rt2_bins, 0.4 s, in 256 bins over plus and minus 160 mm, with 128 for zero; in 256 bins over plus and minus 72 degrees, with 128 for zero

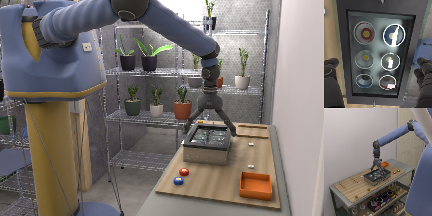R 792 -225 99, 0 0 -100, -100 5 0, 152, tips 0 -106 168, 15 103 170, -15 103 170. Base. Camera 870 -1510 551, -21 94 -26, 98 22 -1

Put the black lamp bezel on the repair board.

0 128 128 125 128 128 128 0 128 131 129 128 124 129 128 125 129 128 128 128
